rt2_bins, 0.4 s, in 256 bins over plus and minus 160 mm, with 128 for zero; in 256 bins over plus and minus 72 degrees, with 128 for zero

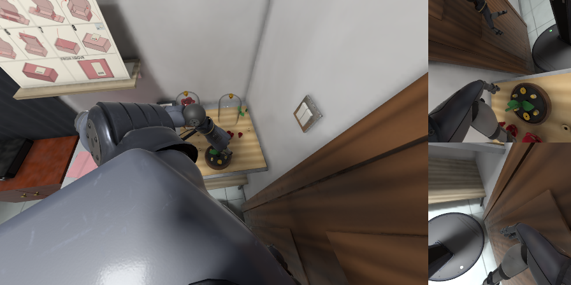R 153 -164 808, -43 0 -90, 89 15 -43, 96, tips 15 -12 123, 21 106 124, 4 106 125, -13 107 122, -28 104 102. L 304 279 978, 35 27 -90, -13 96 24, 96, tips 15 12 123, 23 -105 124, 6 -106 125, -10 -40 66, -21 -39 60. Base. Head 51 60. Camera 92 52 1538, 31 38 -87, 77 -63 0

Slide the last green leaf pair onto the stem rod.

0 128 128 128 128 128 128 0 128 128 128 128 128 128 128 128 128 128 128 128 128 128 128 149 143 146 124 133 146 74 128 114 128 128 140 128 128 142 128 128 128 128 128 128 128 128 128 128 128 128
